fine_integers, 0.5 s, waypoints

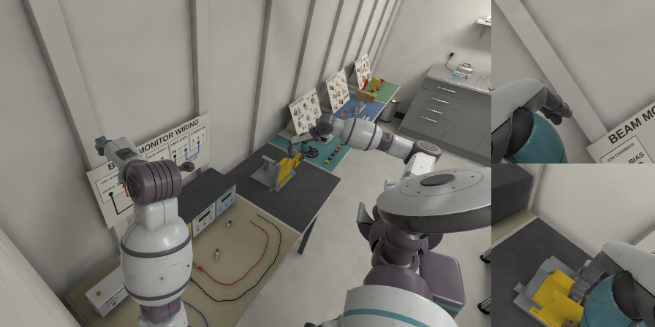R 437 -666 224, -13 4 -99, 99 -10 -13, 19, tips 22 38 152, 29 77 155, 5 77 155. L 765 163 610, 51 -16 -85, -81 25 -53, 119, tips 21 14 152, 30 -130 154, 6 -130 154. Base. Camera 269 527 1113, 28 -72 -64, -90 -43 9
43714,-66576,22448,-22400,-20307,1086,1904,2176,3784,15247,2898,7733,15458,516,7724,15460,76464,16295,60952,-16290,22062,-6379,11900,2141,1350,15194,2992,-12961,15360,582,-13012,15448,0,0,0

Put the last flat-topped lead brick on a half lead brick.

48952,-73362,21916,-23566,-19055,1084,428,2388,6910,14046,2902,5312,14505,607,6365,14848,76552,16384,60966,-16294,22063,-6384,11900,2134,1348,15194,2996,-12956,15362,583,-13006,15449,12,-16,-2
